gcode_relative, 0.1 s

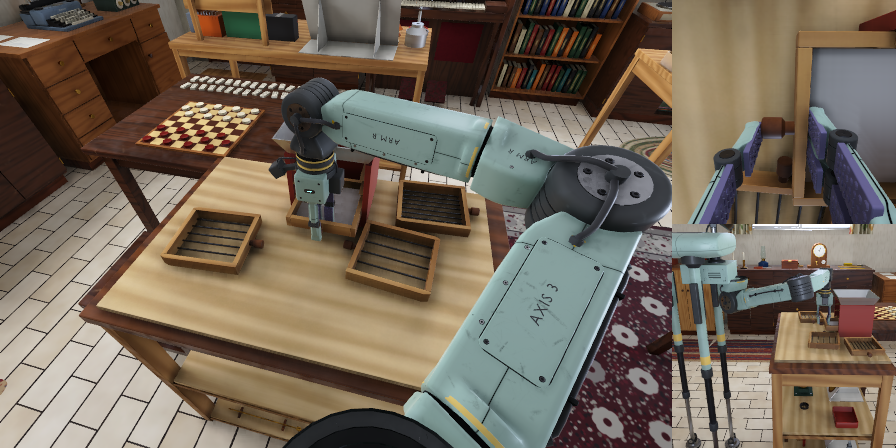R 664 162 77, 0 -1 -100, 100 0 0, 37. Base. Camera 234 20 539, 68 17 -71, 25 -97 0

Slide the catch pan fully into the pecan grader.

G91 G1 X1.6 Y-0.2 Z0.0 A-0.1 B0.0 C0.2 S51.5
